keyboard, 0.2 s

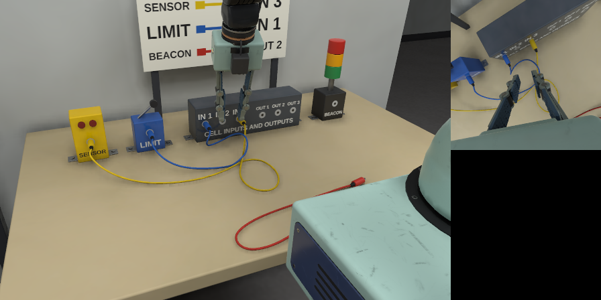R 15 334 790, -5 96 26, 99 2 14, 32. Base. Camera 1250, 0 48 88, 100 0 0

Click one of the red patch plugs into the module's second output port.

> d45 s23 e11
